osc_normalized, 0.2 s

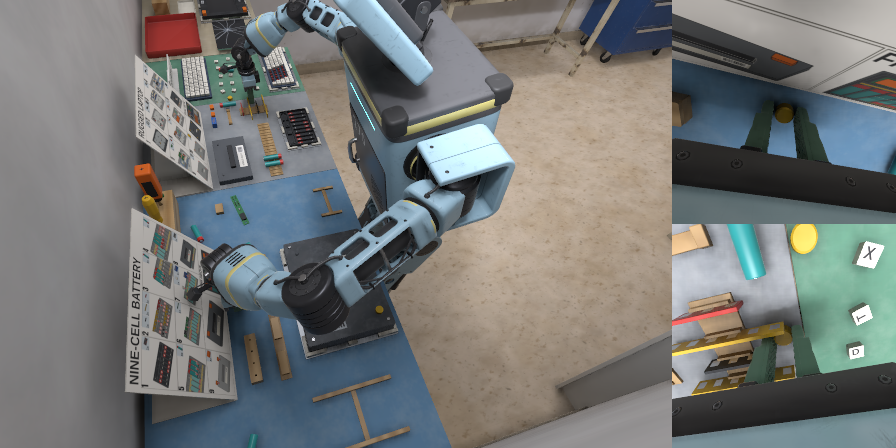R 314 -711 15, -1 -1 -100, 2 -100 1, 19. L 487 173 15, 0 0 -100, 1 -100 0, 24. Base. Camera 392 659 988, -20 -56 -81, -96 28 5

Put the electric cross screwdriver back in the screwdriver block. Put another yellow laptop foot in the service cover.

[0.000, 0.000, 0.000, 0.000, 0.000, 0.000, 1.00, -0.001, -0.002, 0.000, 0.000, 0.000, 0.000, 1.00, 0.000, 0.000, 0.000]
